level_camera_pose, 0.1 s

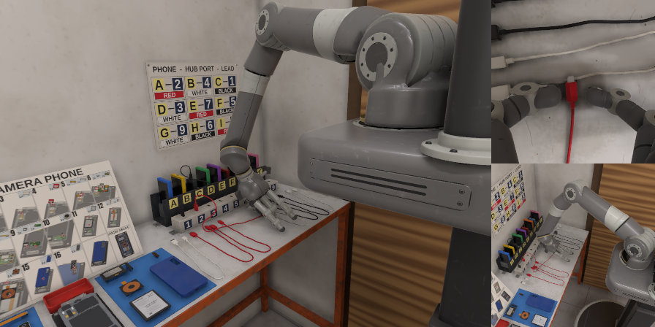R 52 481 1010, 37 91 19, 57 -6 -82, 26, tips 0 -25 157, 30 125 157, 0 24 160, -30 125 157. Base. Camera 1267, -1 27 96, 100 4 0
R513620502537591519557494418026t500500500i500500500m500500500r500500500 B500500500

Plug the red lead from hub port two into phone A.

R513621502537591519557494418015t500506501m500494500
